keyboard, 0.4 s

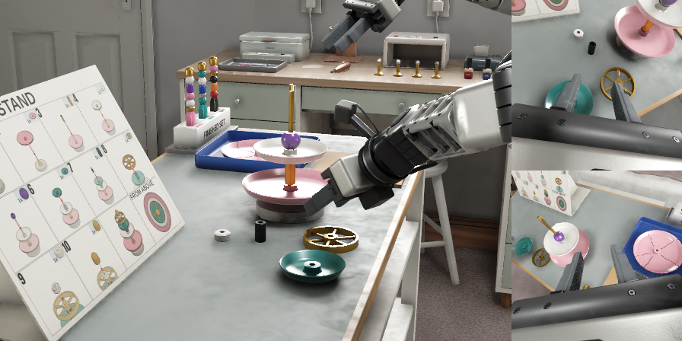R 148 214 1492, -71 64 -29, -37 0 93, 42. L 102 387 1093, -49 64 60, 77 0 63, 46. Base. Camera 484, 0 30 96, 100 0 0

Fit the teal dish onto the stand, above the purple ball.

L> d6 f33 s57 q3
